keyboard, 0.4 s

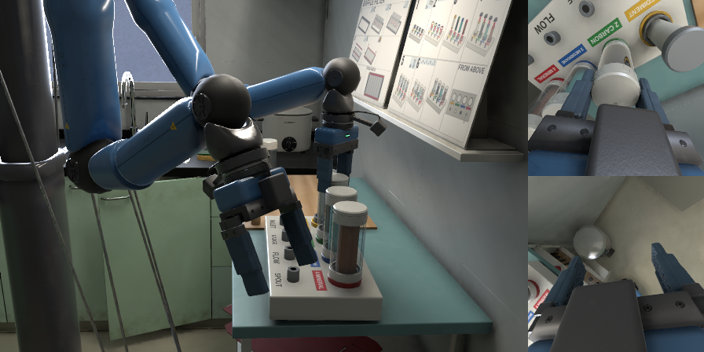R 29 284 546, 36 88 -30, -63 0 -78, 94. L 155 302 972, 0 100 0, 66 0 75, 60. Base. Camera 486, 1 28 96, 100 -2 0

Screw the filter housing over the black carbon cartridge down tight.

L> e38 x10
